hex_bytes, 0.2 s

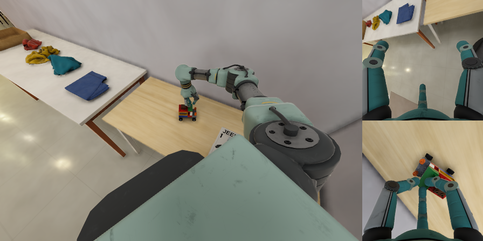R 69 611 570, 24 97 0, -97 24 2, 13, tips 0 -16 146, 12 7 144, -12 7 144. L -564 261 -74, -9 66 74, 99 12 1, 142, tips 0 82 147, 71 -41 147, -71 -41 147. Base. Head -35 55. Camera 757, 0 82 58, 100 0 0

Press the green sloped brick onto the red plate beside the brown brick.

80980584480281280ADAB800800800800800800800800800800800800800800800000800800800800800800800800800800800800800800
